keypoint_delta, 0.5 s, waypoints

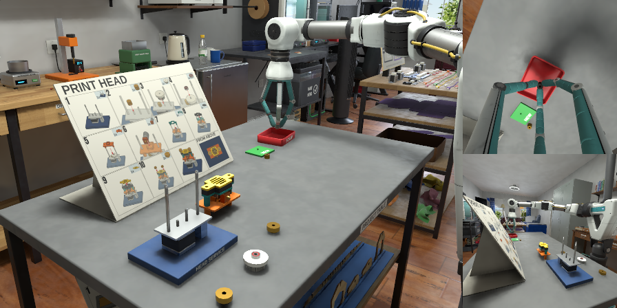R 150 362 1264, 0 100 0, 84 0 -55, 9, tips 0 -11 199, 10 5 199, -9 5 199. Base. Camera 415, 0 34 94, 100 0 0

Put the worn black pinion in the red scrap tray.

R500534499505499495490499504t500506499i490495496m510495496 B500500500
